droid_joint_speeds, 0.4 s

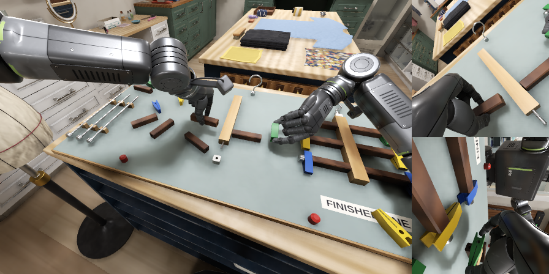R joints 82 34 -53 68 128 -107 -141, 521 -134 55, 14 74 -65, -98 18 0, 41, tips 14 6 124, 15 79 125, 6 45 63, -11 43 56, -22 42 51. L joints 134 31 -118 106 82 -53 64, 545 78 66, 0 0 -100, -96 27 0, 7, tips 15 -32 124, 16 -61 125, 6 -45 63, -10 -43 55, -22 -42 51. Torso joints 186. Base. Camera 160 11 389, 69 11 -72, 14 -99 -2

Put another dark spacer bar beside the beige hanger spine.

[-0.01, 0.00, 0.01, -0.01, 0.01, -0.01, -0.04, 0.73, 0.000, 0.000, 0.000, 0.000, 0.000, 0.000, 0.000, 0.000, 0.000, 0.000, 0.000, 0.000, 0.000, 0.000, 0.000, -0.03, -0.13, -0.01, -0.04, -0.07, -0.11, 0.29, 1.00, 0.000, 0.000, 0.000, 0.000, 0.000, 0.000, 0.000, 0.000, 0.000, 0.000, 0.000, 0.000, 0.000, 0.000, 0.000, 0.000, 0.000, 0.000, 0.000]
